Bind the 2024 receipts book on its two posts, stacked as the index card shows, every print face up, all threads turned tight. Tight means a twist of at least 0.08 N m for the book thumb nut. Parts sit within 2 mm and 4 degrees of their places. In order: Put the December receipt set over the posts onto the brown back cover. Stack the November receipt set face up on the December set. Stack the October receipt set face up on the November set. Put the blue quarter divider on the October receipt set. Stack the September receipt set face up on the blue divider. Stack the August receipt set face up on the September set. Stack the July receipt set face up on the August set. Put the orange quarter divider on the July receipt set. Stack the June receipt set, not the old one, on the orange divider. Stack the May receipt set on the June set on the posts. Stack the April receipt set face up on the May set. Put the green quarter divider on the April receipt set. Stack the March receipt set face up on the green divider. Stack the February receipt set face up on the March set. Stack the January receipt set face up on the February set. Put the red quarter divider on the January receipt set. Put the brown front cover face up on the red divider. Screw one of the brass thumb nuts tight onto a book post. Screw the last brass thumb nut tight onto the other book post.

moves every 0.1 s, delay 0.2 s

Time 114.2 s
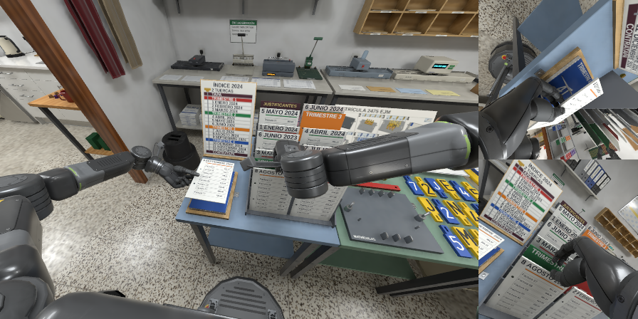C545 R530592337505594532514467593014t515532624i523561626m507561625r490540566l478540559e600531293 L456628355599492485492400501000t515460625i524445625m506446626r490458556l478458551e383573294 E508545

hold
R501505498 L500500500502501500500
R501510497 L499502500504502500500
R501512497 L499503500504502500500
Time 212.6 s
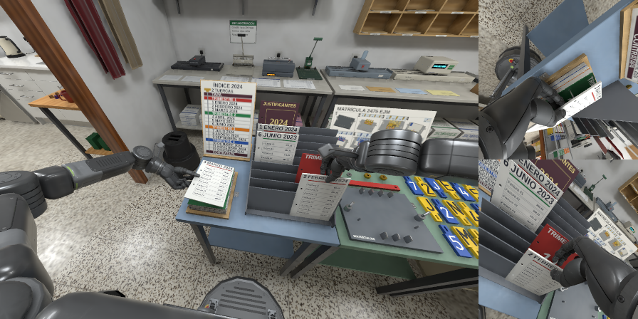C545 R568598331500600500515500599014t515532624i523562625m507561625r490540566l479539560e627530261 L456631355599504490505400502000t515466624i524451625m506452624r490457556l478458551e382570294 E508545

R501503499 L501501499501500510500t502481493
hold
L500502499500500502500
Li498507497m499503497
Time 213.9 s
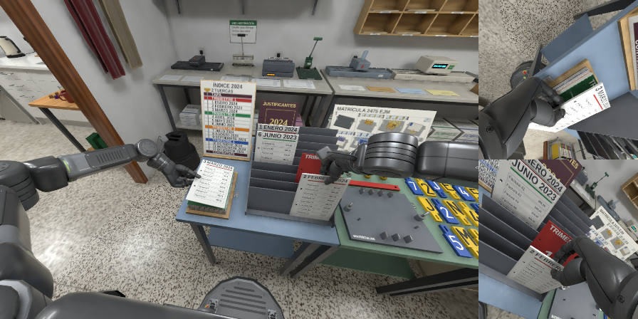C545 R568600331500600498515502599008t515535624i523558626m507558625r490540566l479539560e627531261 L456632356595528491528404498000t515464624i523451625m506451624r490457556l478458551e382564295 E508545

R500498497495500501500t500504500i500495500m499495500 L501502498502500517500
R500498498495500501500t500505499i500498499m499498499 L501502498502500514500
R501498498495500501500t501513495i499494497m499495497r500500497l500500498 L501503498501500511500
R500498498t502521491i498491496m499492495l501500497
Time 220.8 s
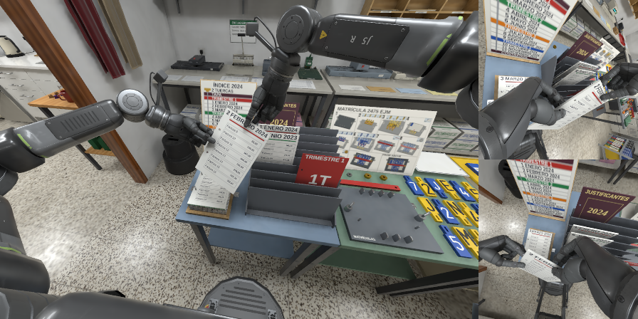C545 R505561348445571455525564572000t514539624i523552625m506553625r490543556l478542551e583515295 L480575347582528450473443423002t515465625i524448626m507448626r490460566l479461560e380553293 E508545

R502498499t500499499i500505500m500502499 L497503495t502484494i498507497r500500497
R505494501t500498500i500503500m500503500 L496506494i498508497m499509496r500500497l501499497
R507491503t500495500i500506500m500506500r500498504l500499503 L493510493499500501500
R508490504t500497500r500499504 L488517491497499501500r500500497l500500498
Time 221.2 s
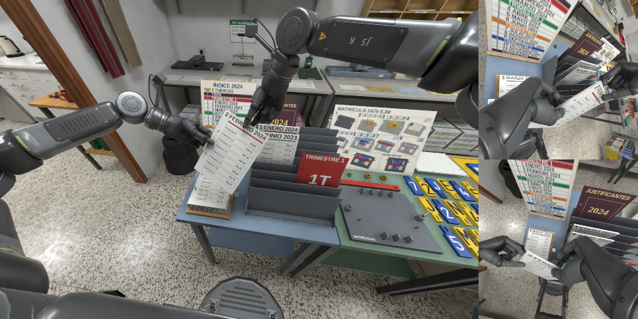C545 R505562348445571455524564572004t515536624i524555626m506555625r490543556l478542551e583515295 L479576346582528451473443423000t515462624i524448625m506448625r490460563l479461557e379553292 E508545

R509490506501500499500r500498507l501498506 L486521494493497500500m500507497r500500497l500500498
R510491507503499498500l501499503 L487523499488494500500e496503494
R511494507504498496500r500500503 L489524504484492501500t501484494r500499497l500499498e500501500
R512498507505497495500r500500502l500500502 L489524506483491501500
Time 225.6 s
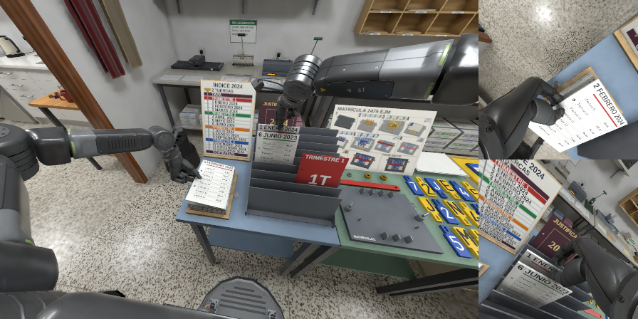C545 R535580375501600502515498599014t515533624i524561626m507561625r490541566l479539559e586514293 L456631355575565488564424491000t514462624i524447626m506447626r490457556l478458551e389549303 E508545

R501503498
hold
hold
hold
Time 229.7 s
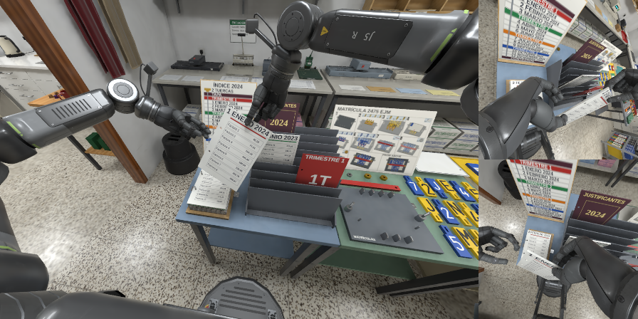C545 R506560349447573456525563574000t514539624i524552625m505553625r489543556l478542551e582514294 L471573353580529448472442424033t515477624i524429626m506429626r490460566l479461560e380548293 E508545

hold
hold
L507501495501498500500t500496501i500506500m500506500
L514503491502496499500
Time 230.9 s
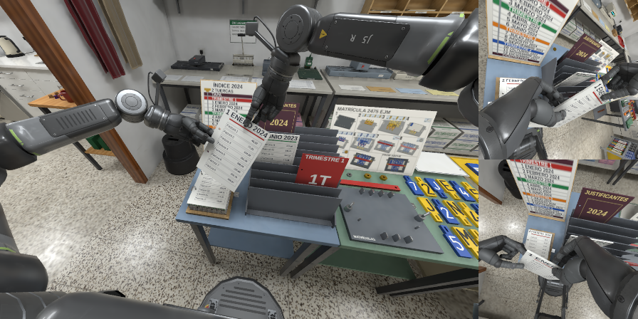C545 R505561349446571456525564573000t514538624i524552625m505553625r489543556l478542551e582514295 L479575348583529452473445421008t515467625i524444626m506443626r490460566l479461560e379549292 E508545

Lt500498499i500502499m500501499
Lt501492497i499504498m500502498r500500499l500500499
Lt502486495i498507497m499505497r500500497l500500497
R501500499t501510496i498495498m500496498 Lt502482494i497509497m499507497l501500497
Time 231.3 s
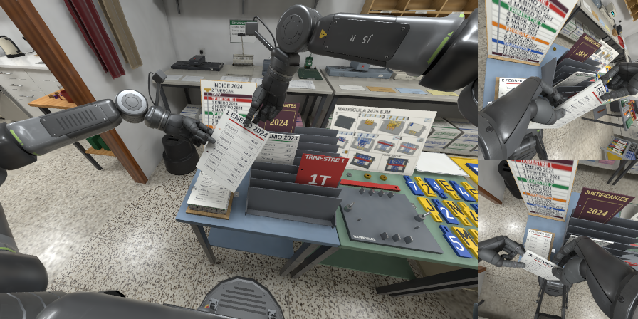C545 R505561348446571456525564573000t514538624i524552625m505553625r489543556l478542551e582514295 L479575347583529452473445421001t515464625i524447626m506447625r490460566l479461560e379549292 E508545

Rt499500500i500499500m500499500 L500500498t501484494r500500497
R500500498t500499500i500501500m500501500 L499501497i497510496m500507496r500500497l501499497
R500500497t500499500i500502500m500502500 L498502496
R502498499t500499500i500503500m500503500 L497504495r500500497l500500498
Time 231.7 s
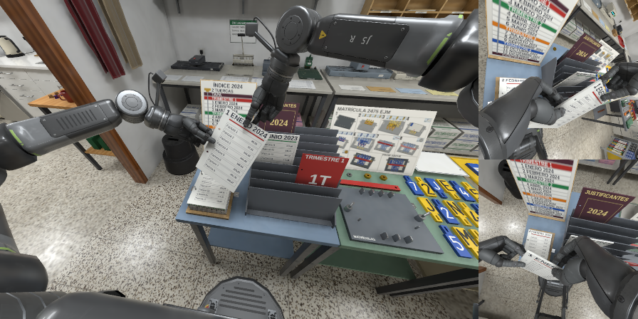C545 R505561349445571456525564573002t514536624i524552625m505553625r489543556l478542551e582515295 L479575347583529452473445421000t515462624i524448626m506447625r490460563l479461556e379549292 E508545

R505494501t501498500i500503500m500503500 L496506494t502484494i498508497m499507497r500500497l500500498
R507491503t501496500i500506500m500505500r500500503l501498502 L492510493499499500500
R509489504t501497500i500506500m501505500r500499504l500499503 L488517492497498500500
R511490505r500498507l501498505 L486522494493497501500m499506497r500499498l500499499
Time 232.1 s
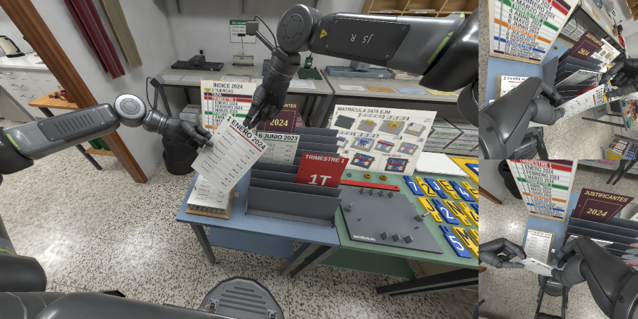C545 R506560349445571456525564573007t514534624i524555625m505557625r489543556l478542551e582515295 L478578346583529452474445421000t515462624i524448626m507448624r490460559l479460553e378550291 E508545

R515493503502499498500l500499503 L487524499488494501500
R519498501504498496500r500501503 L488524504484492501500e500502501
R523502499506497495500r500500502l500500502e511494491 L489525506482492500500r500499499l500499499
R525505497506497495500r500500502 L489524506482492501500
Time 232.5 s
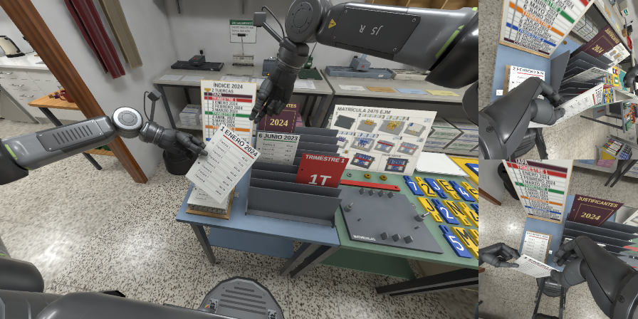C545 R511557351447573457525562574014t515532624i524561625m506561625r490541563l478540556e583514295 L472587345586524454479435427000t515462624i524448626m506448624r490459557l479459552e376553287 E508545

R526505496507496494500r500499502 L489525505481491501500
R525506496507496494500l501500502 L489524505481491501500r499499499
R525506496507496494500 L489524505482491501500
R525506496506497494500 L489524505482492501500
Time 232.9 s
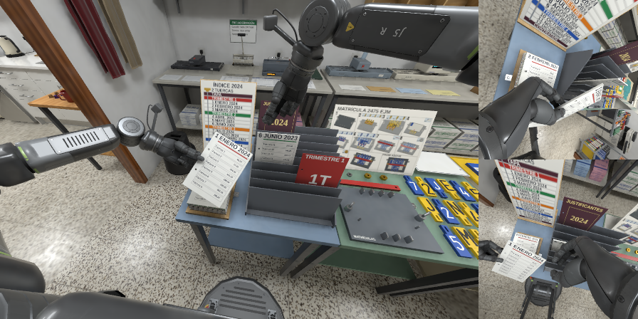C545 R520560351455580461526553581014t515532624i524561625m506561625r490541565l478540558e589512290 L467597348591513460488418444000t515462624i524448626m506448624r490459557l478458551e376554288 E508545

R526506496507497493500l500499501 L488525505482492501500
R526506497507496493500 L488524505482492501500
R526507496507496494500e515498488 L489525505482491501500
R526507496507497494500l501500500e515498487 L489524505482491501500
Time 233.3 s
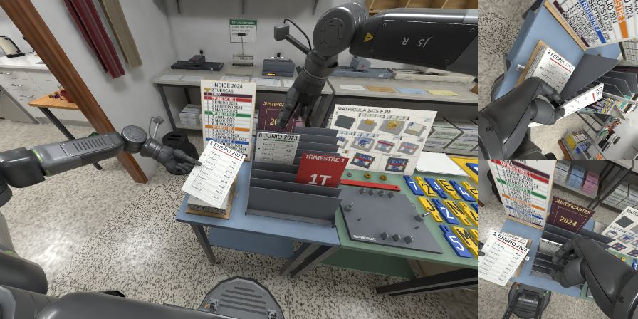C545 R531563350464588467526543586014t515532624i524561625m506561625r490540566l478539560e595512286 L462607351595505469494406466000t515462624i524448626m506448624r490458556l478458551e378557290 E508545

R526506496507497494500e515499487 L489524505482491501500
R526506496507496494500e514501488 L490522504485492501500e506513506
R525506496507496494500 L492522503488494502500e505516504
R526507496507496494500 L495521502492496503500e505514503
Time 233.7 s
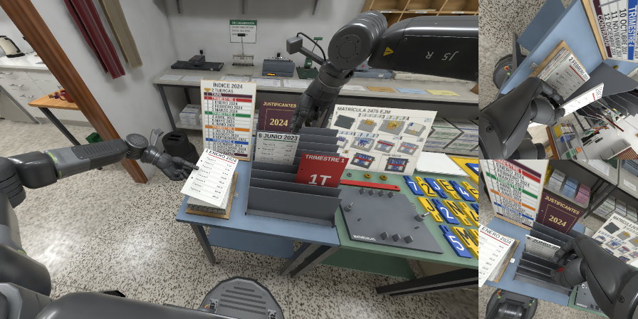C545 R541566349473593474525532591014t515532624i524561625m506561625r490540566l479539560e602511281 L457617354598500480498401490000t515462624i524448626m506448624r490458556l478458551e380560293 E508545

R526507496507497494500 L498519500496498504500
R526507496507497493500 L501513499500499505500
R525507496507496494500 L502507499501500507500
R525506496506496494500 L502501499502500511500
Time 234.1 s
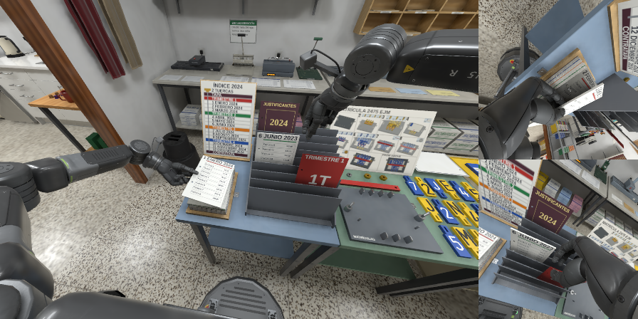C545 R552570349482597483523521595014t515532624i524561625m506561625r490540566l479539560e608512275 L455626355599503485503400500000t515462624i524448626m506448624r490458556l478458551e382565295 E508545

R526507496506497494500 L501498499502500515500
R526507496507497494500 L501496499503500518500
R525509496507497494500 L501496499503500519500
R522511496506497495500 L502496499504500520500
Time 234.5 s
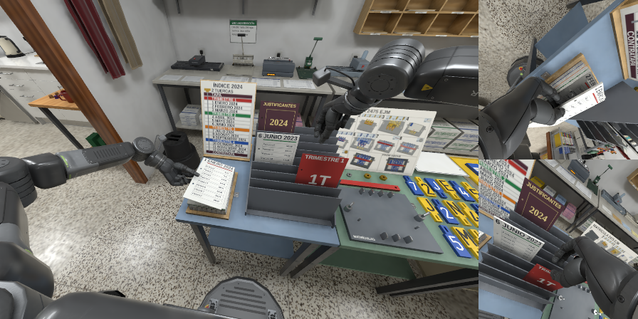C545 R562573348492599491519511598014t515532624i524561625m506561625r490540566l479539560e614515270 L455628355597519485519402498000t515462624i524448626m506448624r490458556l478458551e382562296 E508545

R517514497504497496500 L503496499503500520500e506479508
R512516498503498497500 L503496499503500520500e509479511
R507516499502499498500 L502497499503500519500e511482512
R504515498 L502498498502501517500i498510496m499507497r500499500
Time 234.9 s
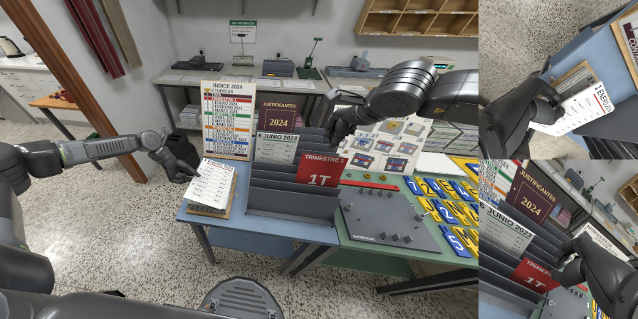C545 R569577348498600498516503599014t515532624i524561625m506561625r490540566l479539560e620519265 L455628355590543487542409494000t515462624i524448626m506447625r490458556l478458551e383555298 E508545

R501511498 L502497499502500513500
R500508498 L501498499501500509500
L500499499501500505500
hold
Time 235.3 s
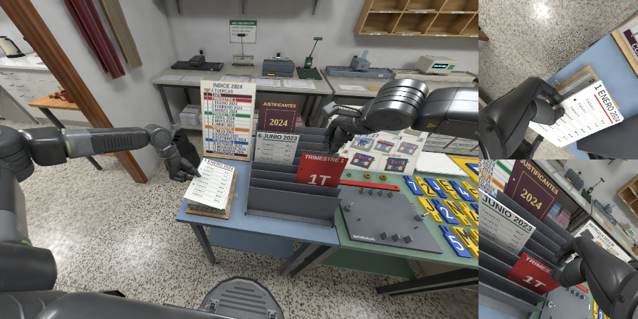C545 R571584347500600499515501599014t515532624i524561625m506561625r490540566l479539560e621521265 L456628355576564489563423491000t515461624i525447626m506447626r490457556l478458551e387549302 E508545

hold
hold
R500499499
hold
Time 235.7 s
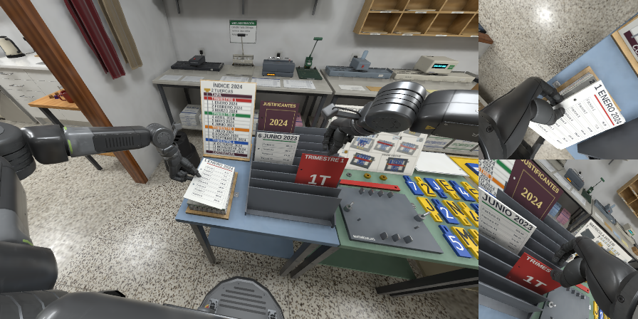C545 R571585347500600499515501599014t515532624i524561625m506561625r490540566l479539560e621522265 L456628355575566489565425490000t515461624i525447626m506447626r490457556l478458551e388548303 E508545

R499499499
L499499499
R499499499
hold
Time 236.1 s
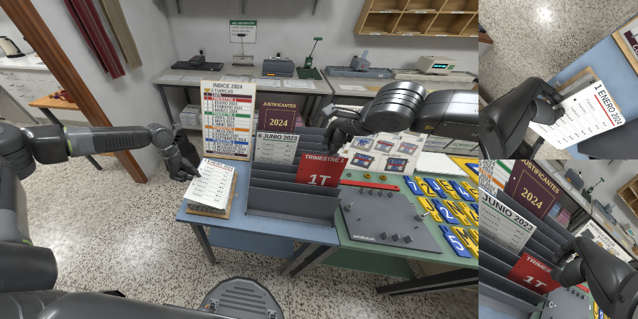C545 R571585347500600499515501599014t515532624i524561625m506561625r490540566l479539560e621522265 L456628355575566488565424490000t515461624i525447626m506447626r490457556l478458551e388548303 E508545

hold
Lt502486495i496512495m500508496
L501500499500499500500
L501501498500498500500
L501501498501496501500
L501501497501496501500
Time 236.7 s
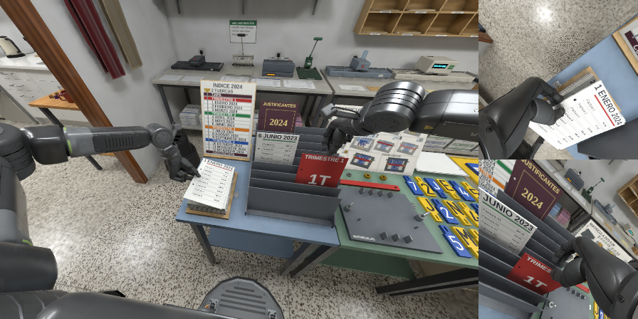C545 R571585348500600499515501599014t515532624i524561625m506561625r490540566l479539560e621522266 L455628355575565489565424491000t515461624i524447626m507447626r490457556l478458551e388548302 E508545

L501501498500497501500
hold
hold
hold
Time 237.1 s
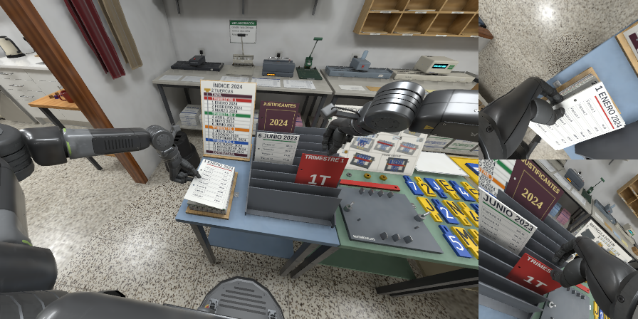C545 R571585348500600499515501599014t515532624i524561625m506561625r490540566l479539560e621522266 L456629355575565492565424494000t515461624i524447626m507447626r490457556l478458551e387548302 E508545

R500505499499500500500e497497502 L501499499501497500500
R500511499497500500500e497500505 L501499499501495500500
R500512499e499505506 L501501499
R500510498e502509504 L501502499
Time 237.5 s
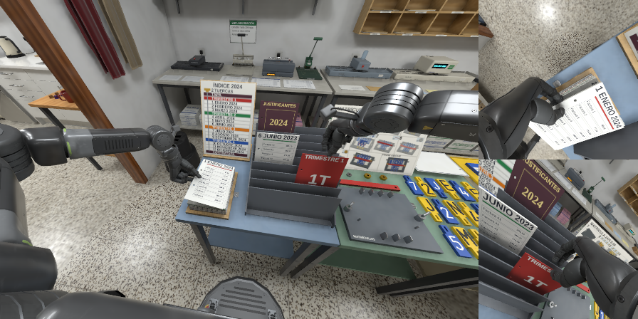C545 R571586348500600498515502599014t515532624i524561625m506561625r490540566l479539560e620521266 L456629355576565494565424495000t514461624i524447626m507447626r490457556l478458551e387548302 E508545

R501509497499501500500e503510502 L500504499
R501508496e503510502 L500504499
R500507497500500500500 L500505499t504486495m498509495
R499505497 L501504499
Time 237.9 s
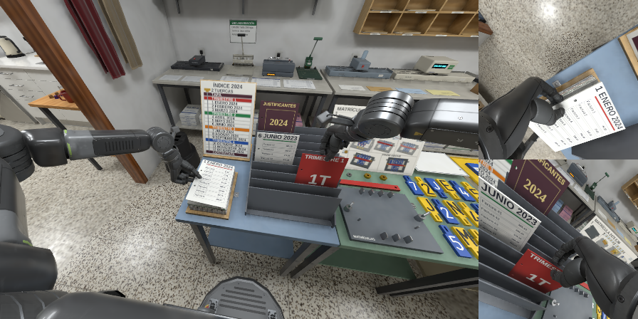C545 R571591347500600496516504599014t515532624i524561625m506561625r490540566l479539560e621524268 L456630355576565496565424497000t514462624i524447626m507447626r490457556l478458551e387548302 E508545

R500504498
hold
hold
L500501498
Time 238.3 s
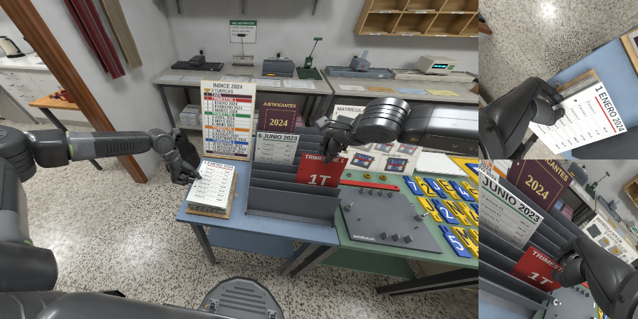C545 R571593347500600496516504599014t515532624i524561625m506561625r490540566l479539560e621526268 L456632355576565496565424496000t515462624i524447626m505447625r490457556l478458551e387549302 E508545

R500499498
R500499498499500500500t500505500i500497500m500496500 Lt502492498i498507498m500504498
R500499498497500500500 L500500498t500499500i500500501m500499500
R500499498496500501500i500496500m500496500 Lt500501500i500499500
R499499498496500501500t500504500i500496500m500495500 L499500499500499501500t500501500i500498500m500498500
R500499496496500501500t500504500i500496500 L498500499t500502500i500498499m500497500
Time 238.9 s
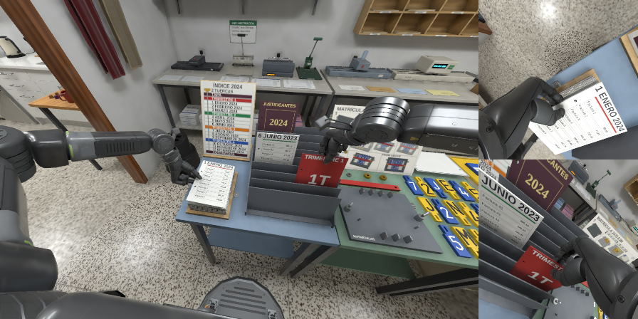C545 R571593346500600495516505599010t515534624i524559625m506559625r490540566l479539560e621526268 L456632355576565496565424496001t514463624i524446627m505447626r490457556l478458551e387549302 E508545

R500498495497500500500t500504500i500496500m500495500 L496499499t501502500i500497500m500496500
R499497494498500500500t500504500i500496500m500496500 L494498499t501509500i500487500m500487500r500501502l500501501
R499496493498500500500t500501499i500499500m500499499 L493497499t501516500i500485500m500480500r500502506l501502505
R499489494t501509497i499497499m500497498r500500499l500500499 L491496499t500512500i501484499m501479499l500501504
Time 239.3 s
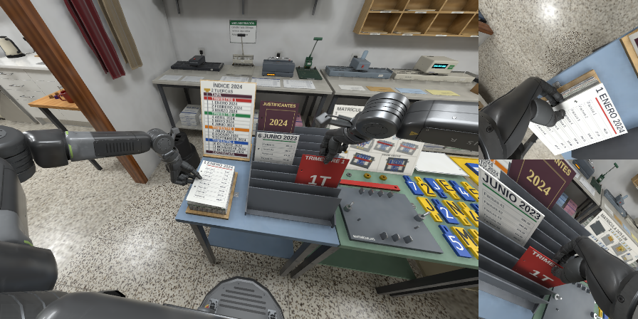C545 R571593345498599489516512598000t515539625i524554625m506554625r490540566l479539560e621526269 L455632355575566496565424497006t514466624i524444626m505446625r490457556l478458551e387549302 E508545

R500477497501500500500t502517493i498494497m499493496r500500497l500500497 L489496499t500504500i500484499m501484499l500501503
R500463499503500500500t503522491i498492496m499491495l501500497 L486490500500501500500i499496499m501497500r500500502l500500502
R500452498504500500500t502520492i498491496m499491495r500500497 L482482500501502499500i499501500m500505501r500500502
R499448495506500499500m500490495r500500497l501501497e499482486 L484473500504504497500t500499500i500504501m500507501r500500502l501500502e487492484
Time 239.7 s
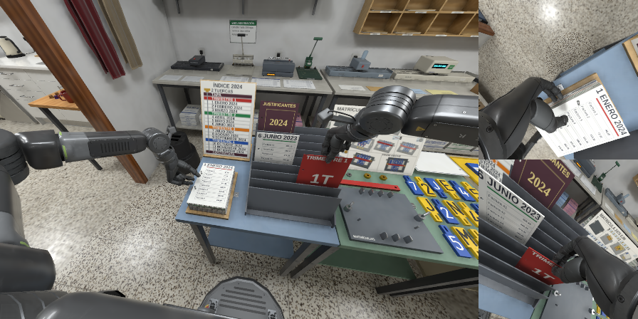C545 R570589343499599487516513598000t515540624i524553625m506553625r490540564l479539558e621524267 L451631355575566496566425497039t515479624i524427625m506423624r490459562l478460555e385549300 E508545

R498448490508499499500e501483481 L491465499506509494500r500500502e486492482
R499455483507500500500r500500497l500500498 L499461499508512492500r500500502l500500502e487494482
R502465477503503503500r500501497l500500498 L502460500509514491500e488497483
R498478478497505507500 L505462500510514490500l500500501e491499487
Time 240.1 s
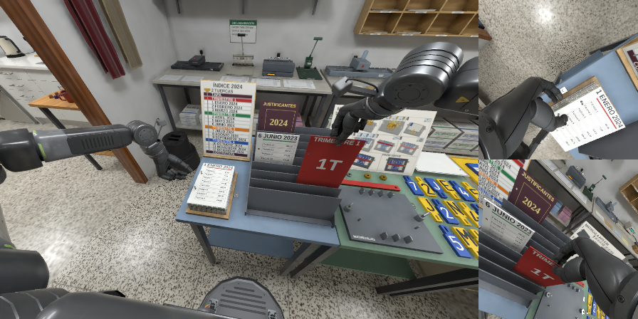C545 R570569342499600496515504599000t515541624i524553625m507553625r490540561l479540555e621518261 L446621355578563494562422489034t515477624i524429625m506429625r490459564l479460558e380547294 E508545

R489489486491506510500 L509465500510514490500e492499488
R475498497487506511500r500501498l500501498 L512471499509514490500e496500494
R459501508487506511500 L514474499509514491500
R448501514487506511500 L515476499509514490500
